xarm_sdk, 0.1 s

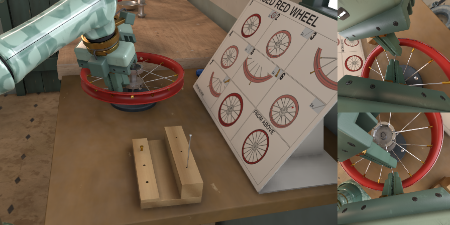R 541 132 76, 3 34 -94, 100 -7 0, 3. L 543 168 80, 46 -48 -75, -79 18 -59, 0. Base. Camera 806 -490 406, -19 84 -50, 97 24 3
right.set_servo_cartesian([540.6, 131.5, 75.8, 179.9, -20.2, 85.9])
right.set_gripper_position(20)
left.set_servo_cartesian([543.4, 168.4, 79.8, -141.8, -17.1, -116.0])
left.set_gripper_position(2)
base.move(0.0, 0.0, 0.0)

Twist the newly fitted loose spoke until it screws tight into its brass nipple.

right.set_servo_cartesian([540.5, 129.8, 75.0, 179.9, -20.1, 85.9])
right.set_gripper_position(0)
left.set_servo_cartesian([543.2, 166.2, 79.7, -135.6, -15.1, -119.4])
left.set_gripper_position(80)
